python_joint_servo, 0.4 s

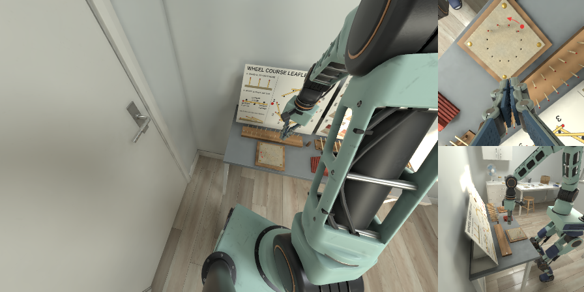R joints -35 25 -27 111 15 47 14, 472 98 120, 1 0 -100, 24 97 0, 1. Torso joints 325. Camera -18 168 648, 48 26 -84, 47 -88 0
arm.servo_j([-0.607, 0.444, -0.469, 1.930, 0.261, 0.818, 0.242])
arm.gripper.move(0.001)
torso.move(0.325)

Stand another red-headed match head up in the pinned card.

arm.servo_j([-0.764, 0.337, -0.592, 2.177, 0.276, 0.704, 0.738])
arm.gripper.move(0.000)
